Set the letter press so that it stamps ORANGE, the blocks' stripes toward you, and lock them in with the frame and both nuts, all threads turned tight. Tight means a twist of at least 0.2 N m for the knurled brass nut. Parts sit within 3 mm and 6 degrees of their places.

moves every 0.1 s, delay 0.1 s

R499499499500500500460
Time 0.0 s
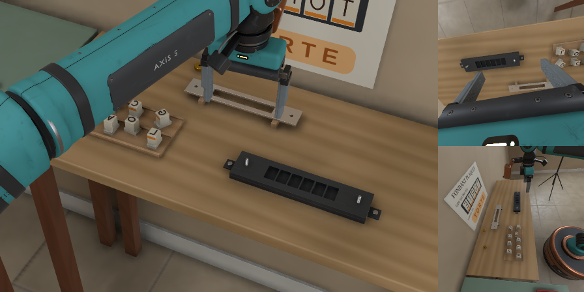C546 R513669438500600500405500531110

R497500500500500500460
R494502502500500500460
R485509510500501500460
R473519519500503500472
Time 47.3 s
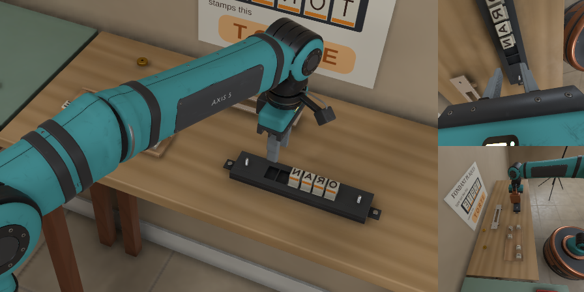C546 R528707451500600500451500413035

R428502541501517500500
R428504542501518500500
R427505541501517500500
R428505541501517500500
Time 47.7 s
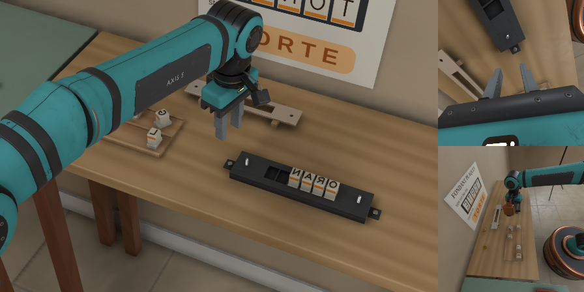C546 R505708465500600500434500424035

R430505540501516501500
R439505535501515501500
R451504527500512501500
R467502518500508501500
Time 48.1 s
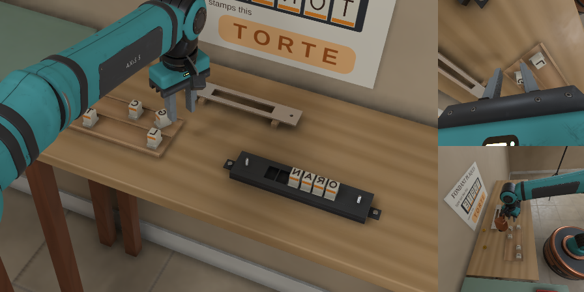C546 R482710478501600500421500439035

R481500510
hold
hold
hold
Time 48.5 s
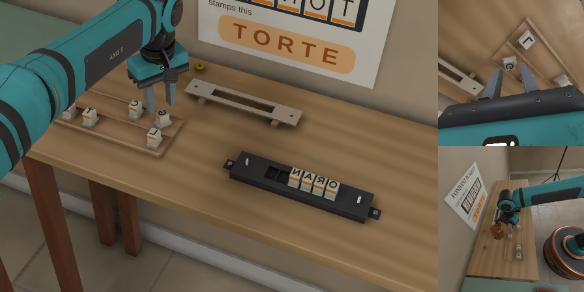C546 R474711483500600499417500444035

hold
hold
hold
R500500499
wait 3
R500500499
R500502499
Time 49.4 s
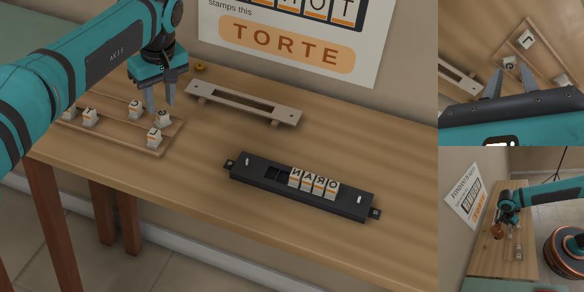C546 R474711483500600500417500444035

R501507499
R501513499
R500517499
R500518499
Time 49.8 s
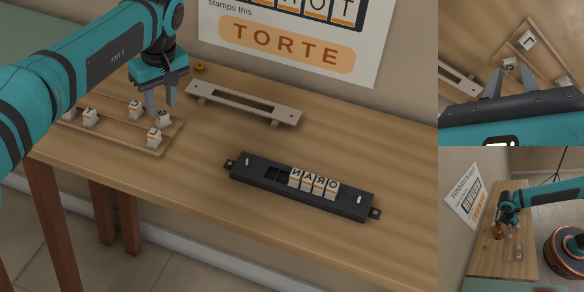C546 R474713483500600500417500444035

R499513499
R500508499
hold
hold
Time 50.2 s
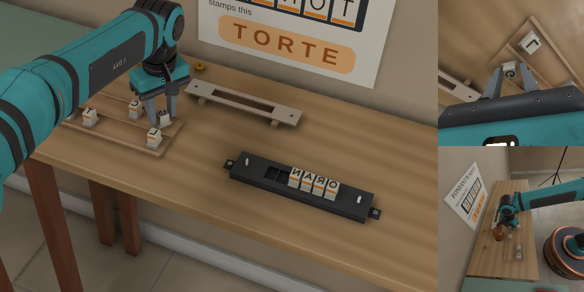C546 R474719483500600500417500444035

hold
R499499500500500500480
hold
hold
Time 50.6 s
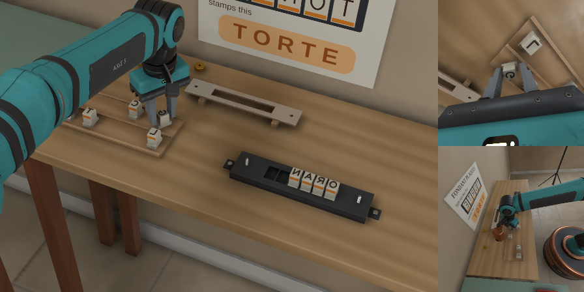C546 R474719483500600500417500444023

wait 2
R500498499501500500493
hold
R500498499500500500504
hold
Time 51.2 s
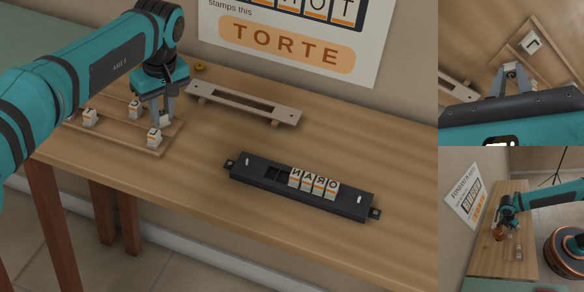C546 R474719484500600500417500444021

R499499499
hold
hold
hold
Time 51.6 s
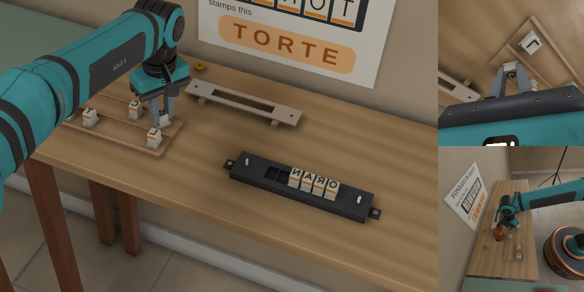C546 R474719483500600500417499444021

R500495499
R500490499
R500478499
R500468499
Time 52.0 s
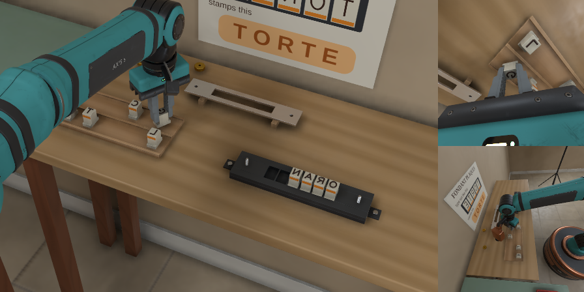C546 R474717483500600500417499444021

R505463496500498499500
R512466492500496500500
R527477483500493500500
R541487474500489500500
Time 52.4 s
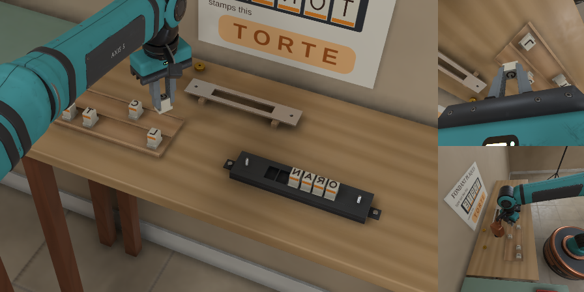C546 R476706482500600500419500442021

R555494465500486500500
R564497460500483499500
R569498457500482499500
R570499456500482499500
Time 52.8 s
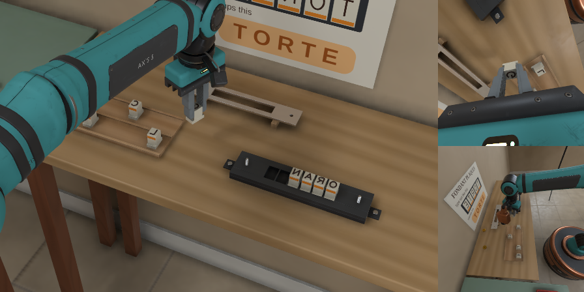C546 R495704471500600500429500429021

R570499456500482499500
R569499456499482499500
R566499458499482499500
R560500461499484499500
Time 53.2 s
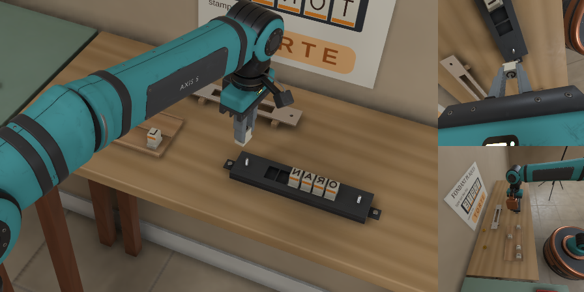C546 R518704456500600501446500416021

R547504470499488499500
R533510479499491499500
R518519488
R507525494
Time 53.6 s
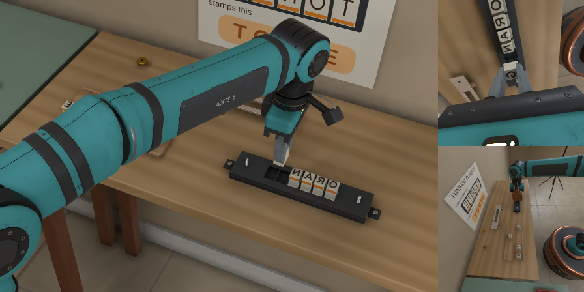C546 R534707446500600500459500409021

R501524498
R499518499
R499510500
hold
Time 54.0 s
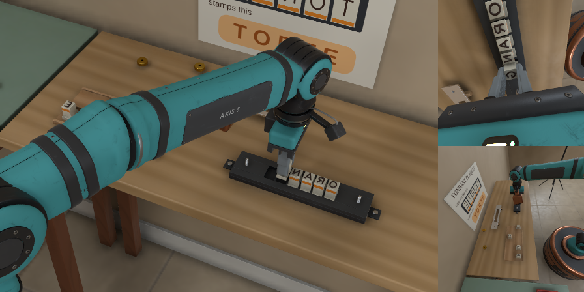C546 R535714445500600500460500408021

hold
R499499499
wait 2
R499499500
R499500500
R499502500
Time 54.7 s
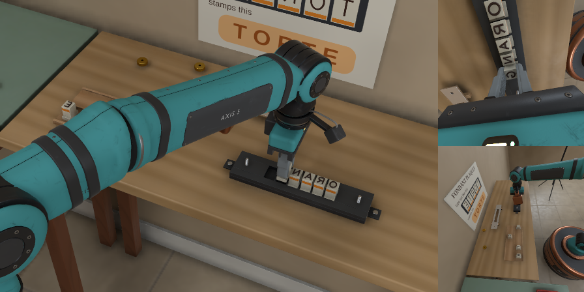C546 R535715445500600500460500408021

R499504500
R499505500
R499505499
R498505499
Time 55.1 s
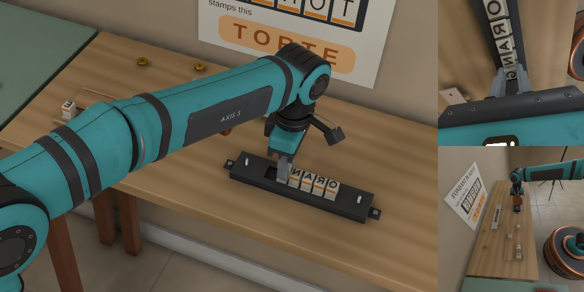C546 R535717446500600500460500408021

R499504499
R499502499
hold
hold
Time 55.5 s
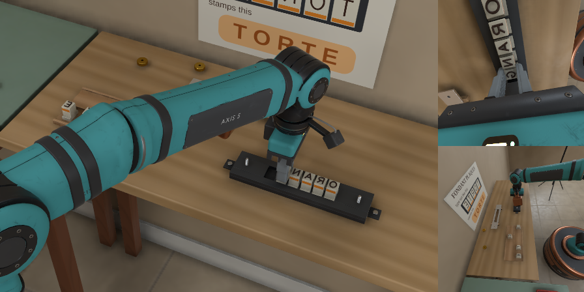C546 R535719445500600500460500408021

R499499499500500500511
hold
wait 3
R499495500
R499490500
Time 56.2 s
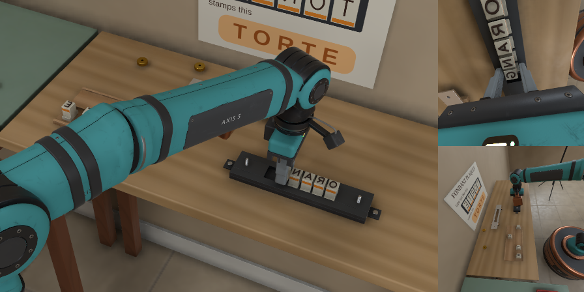C546 R535719445500600500460500408032

R498480500
R497471500501500500503
R490469503
R480473506
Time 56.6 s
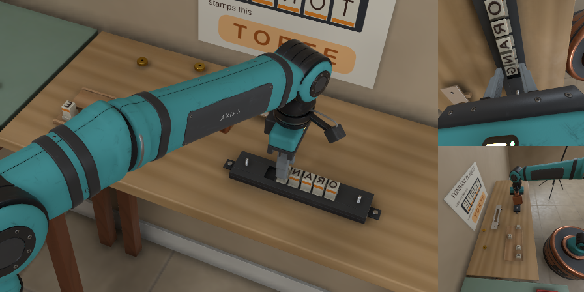C546 R535714446500600500460500408035

R462483513
R446490519
R433496525
R426498527
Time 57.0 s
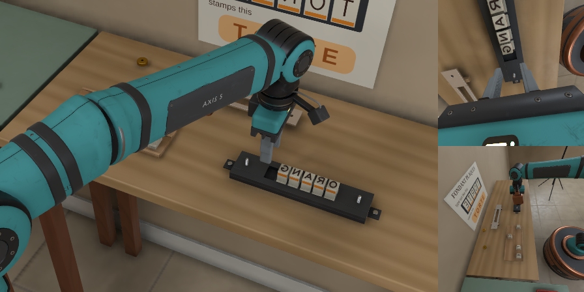C546 R525707449500600500460500408035

R423498528500499500500
R421499528
R421499528
R421499528
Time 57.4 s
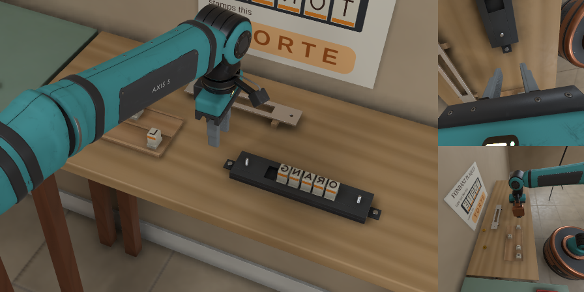C546 R500707459501600500460500408035

R421500529
R421500528
R421502528
R422503528
